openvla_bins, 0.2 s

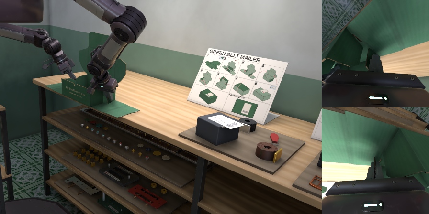R -240 -44 1432, 12 61 78, -93 -20 30, 2. L -439 -130 1579, 46 80 38, -17 -34 93, 0. Base. Camera 1282, 8 -94 -33

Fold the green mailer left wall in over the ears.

128 128 128 128 128 128 1 151 134 116 132 84 115 0 128 128 128
